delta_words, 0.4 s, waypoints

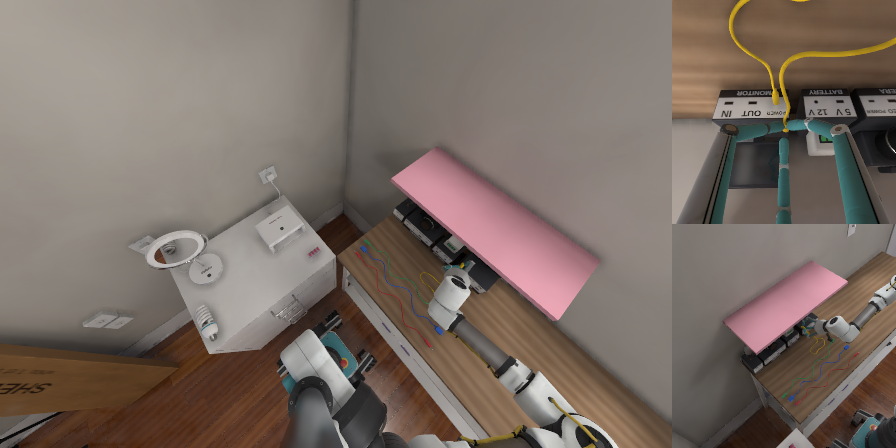R 510 906 269, 55 70 46, -27 -37 89, 14, tips 0 -5 198, 8 7 198, -21 12 200. Base. Camera 1759, 0 88 47, 100 1 0

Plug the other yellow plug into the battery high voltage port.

R right 9 down 10 away 6 tipaway 0 close 14t500506498i494492497m500500500 B500500500
